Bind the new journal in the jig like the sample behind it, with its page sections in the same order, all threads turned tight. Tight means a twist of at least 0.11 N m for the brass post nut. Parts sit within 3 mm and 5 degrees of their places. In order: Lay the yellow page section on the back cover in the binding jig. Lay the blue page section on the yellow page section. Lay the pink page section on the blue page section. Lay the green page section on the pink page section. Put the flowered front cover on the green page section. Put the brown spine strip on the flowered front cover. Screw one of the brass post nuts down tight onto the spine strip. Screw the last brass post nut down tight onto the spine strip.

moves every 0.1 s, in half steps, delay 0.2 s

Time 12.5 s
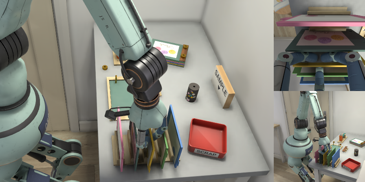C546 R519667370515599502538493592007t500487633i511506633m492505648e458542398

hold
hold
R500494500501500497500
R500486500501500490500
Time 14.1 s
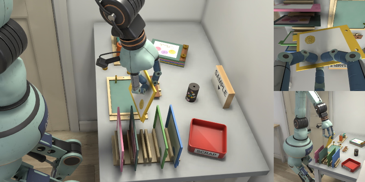C546 R516640395528596503536486592005t500487632i512505633m495504649e428533411

R501520540493500547500
R501524540493500549500
R502528538494500549500
R502532533497504549500
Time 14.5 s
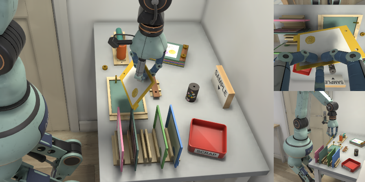C546 R515643406496600499538503592005t500487632i512505633m496504650e440535410

R504540528499508548500
R506550519499512548500
R509558513497516549500
R509564509497520549500
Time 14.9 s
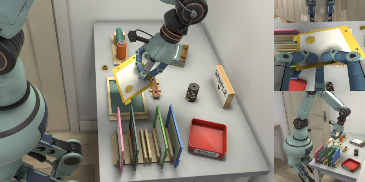C546 R514651412460592498538519590005t500487632i512505633m495504650e463544411

R509564504497520545500
R508560502496516543500
R506552503496514539500
R505540504496510530500
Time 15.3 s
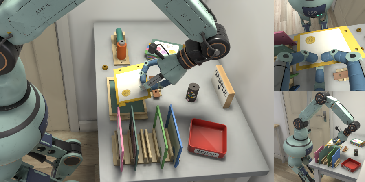C546 R515664414430571504541536584005t500487632i512505633m495504650e487564411

R502528504497506520500
R501516502497504511500
R500508500498502505500
hold
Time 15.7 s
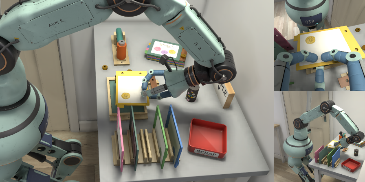C546 R516671415417555507538546580005t500487632i512505633m495504650e499581411

hold
R503500501498498496500
R507500501496496493500
R511502503493492490500
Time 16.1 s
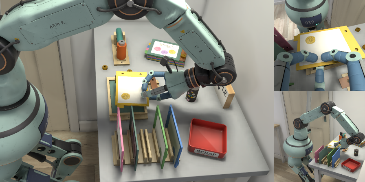C546 R516672415417555507537547580005t500487632i512505633m495504650e500584410

R514504504491488487500
R511504503492490489500
R508502502493494492500
R504500500497496495500
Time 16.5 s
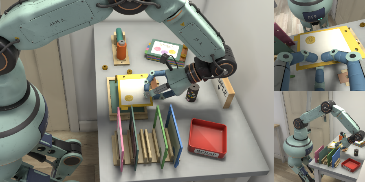C546 R519673415421561498536549580005t500487632i512505633m495504650e499582413

R502500499499498498500
R500500500
hold
R498500501
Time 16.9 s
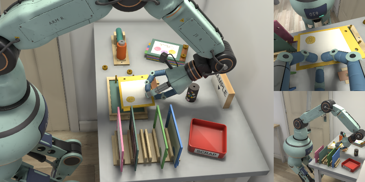C546 R519673415423563495535550579005t500487632i512505633m495504650e499581414

R497500504
R495500507
R488502511499500503500
R483502514500500504500
R480502518500500504500
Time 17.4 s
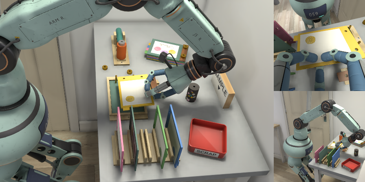C546 R519673416423563495535550579005t500487632i512505633m495504650e499580415

R480502518498500505500
R482502517498500505500
R485504515
R491504509501500502500
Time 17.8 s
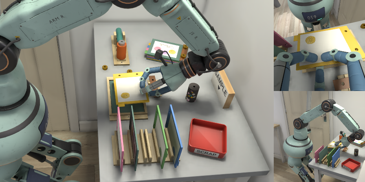C546 R515673420421561494533551579005t500487632i512505633m495504650e498580417

R496506505
R498508501
R500508500
R502506499
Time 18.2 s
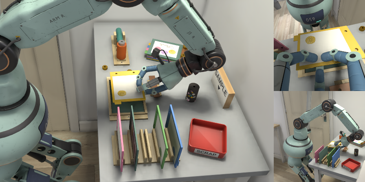C546 R512674422420559494533552579005t500487632i512505633m495504650e498580418

R500506500
R499506498
R501504497498500501500
R502502499
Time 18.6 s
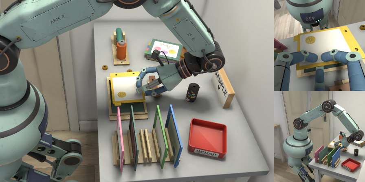C546 R512676422420559494533552579005t500487632i512505633m495504650e499581418

R501502502
R501504502499500498500
R499504503497500499500
R499504503
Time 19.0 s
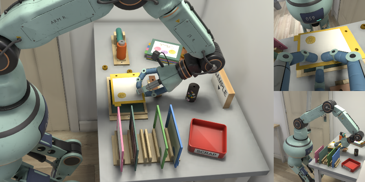C546 R513677422419559494532553579005t500487632i512505633m495504650e499582418

R499504503
R498502501
R497502499
R498504496497500499500
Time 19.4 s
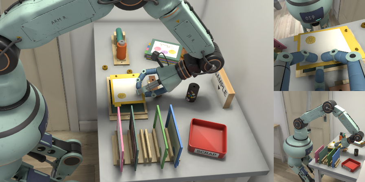C546 R512678422420559493532553578005t500487632i512505633m495504650e499582419

hold
R500502500
R501502502
R501502502
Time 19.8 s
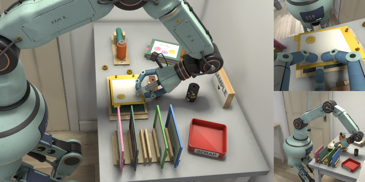C546 R512678422420559492533554577005t500487632i512505633m495504650e499582419

hold
hold
Rm495503500
Rm492504500
